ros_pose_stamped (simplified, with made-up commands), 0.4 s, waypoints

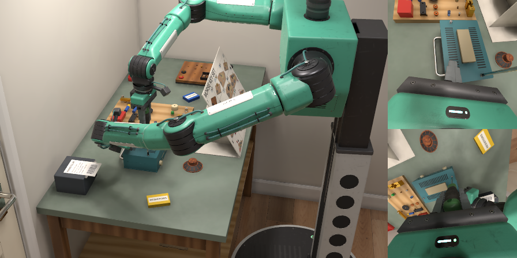R 608 61 220, 0 0 -100, 26 97 0, 33. L 679 23 81, -26 -67 -70, -93 37 0, 0. Base. Camera 278 1639 1245, 8 -83 -55, -99 -10 0
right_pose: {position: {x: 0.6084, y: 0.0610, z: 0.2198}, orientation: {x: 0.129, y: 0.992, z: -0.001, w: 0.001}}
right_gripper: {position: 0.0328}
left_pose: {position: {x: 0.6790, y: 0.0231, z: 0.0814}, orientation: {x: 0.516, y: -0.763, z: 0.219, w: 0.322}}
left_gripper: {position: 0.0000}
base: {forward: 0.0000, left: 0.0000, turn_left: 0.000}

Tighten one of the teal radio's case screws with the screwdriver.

right_pose: {position: {x: 0.6082, y: 0.0607, z: 0.2278}, orientation: {x: 0.131, y: 0.991, z: -0.002, w: 0.005}}
right_gripper: {position: 0.0229}
left_pose: {position: {x: 0.6759, y: 0.0232, z: 0.0753}, orientation: {x: 0.517, y: -0.765, z: 0.217, w: 0.316}}
left_gripper: {position: 0.0002}
